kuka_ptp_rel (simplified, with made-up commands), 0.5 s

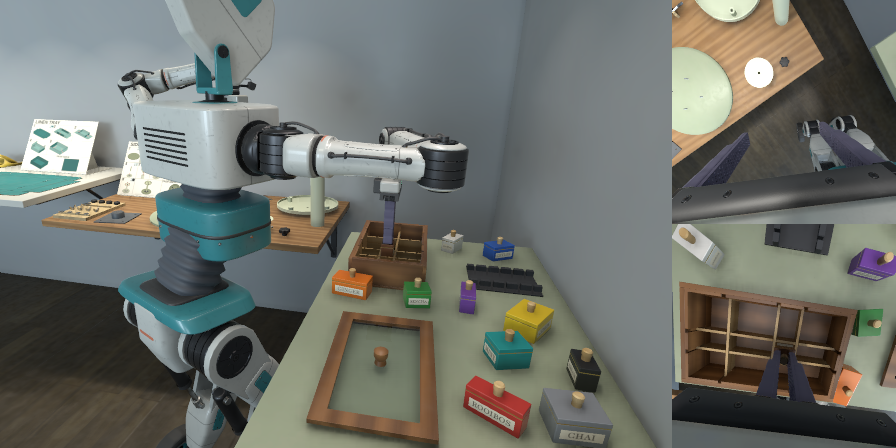R joints 87 73 -86 124 90 -91 114, 365 -310 95, 0 0 -100, -89 -45 0, 14. L joints 141 66 -114 113 -63 104 -134, 359 320 276, 0 0 -100, 0 -100 0, 128. Torso joints 325. Camera -531 -839 480, 74 59 -32, 62 -78 2

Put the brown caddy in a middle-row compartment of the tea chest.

R: PTP_REL {A1 -3.43, A2 0.06, A3 -1.69, A4 -0.02, A5 -3.57, A6 3.53, A7 0.47}
R: GRIP(24.5)
